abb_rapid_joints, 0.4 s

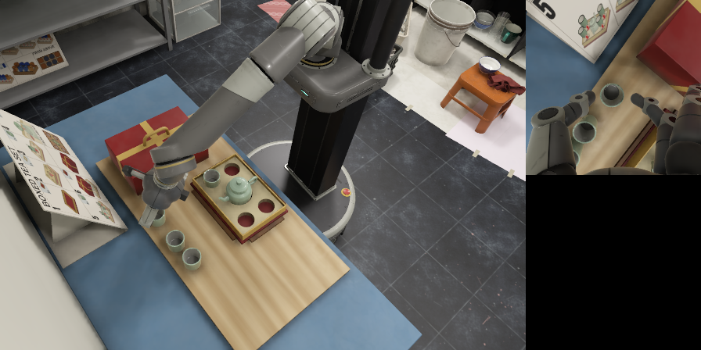R joints -40 54 -34 81 -3 55 140, 712 133 915, 16 -27 -95, -80 -59 4, 61, tips 0 -43 176, 30 123 159, 0 41 178, -30 125 157. Torso joints 785. Camera 890 738 1909, -40 -43 -81, -80 59 8
MoveAbsJ [-40.4,53.6,-34.1,81.3,-2.7,55.5,139.8], vmax, fine, tool0;
g_MoveTo 61.1;
Set_thumb [0.0,-43.3,175.6];
Set_index [30.3,122.5,159.0];
Set_middle [0.0,41.1,177.6];
Set_ring [-30.3,124.6,157.2];
Set_torso [785.1];

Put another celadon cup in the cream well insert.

MoveAbsJ [-40.4,54.1,-34.1,80.9,-2.5,55.5,140.3], vmax, fine, tool0;
g_MoveTo 58.7;
Set_thumb [0.0,-41.3,175.6];
Set_index [30.3,124.5,157.0];
Set_middle [0.0,39.1,177.6];
Set_ring [-30.3,124.6,157.3];
